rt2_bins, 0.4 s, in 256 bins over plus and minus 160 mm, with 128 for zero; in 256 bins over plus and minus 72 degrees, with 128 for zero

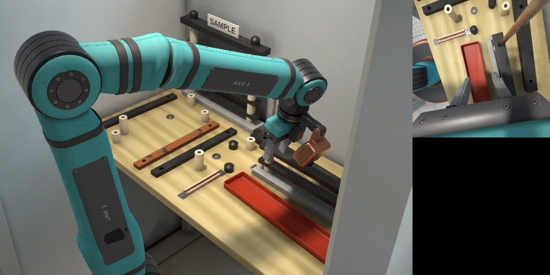R 479 -55 153, -2 24 -97, 100 -5 -3, 47. Camera -393 -704 945, 57 59 -57, 72 -69 0

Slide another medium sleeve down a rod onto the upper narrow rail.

0 94 195 130 130 127 128 147
